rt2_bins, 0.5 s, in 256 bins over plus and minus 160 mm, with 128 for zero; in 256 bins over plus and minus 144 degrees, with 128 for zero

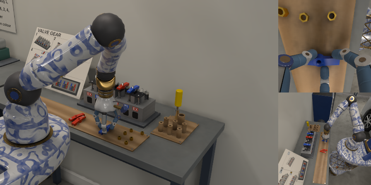R 372 -89 20, 0 0 -100, -85 52 0, 32, tips 0 -24 147, 21 12 146, -21 12 146. Base. Camera -567 -798 737, 78 46 -43, 52 -85 4

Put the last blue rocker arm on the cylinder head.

0 128 128 125 128 128 128 211 128 133 128 125 127 128 130 126 128 128 128 128
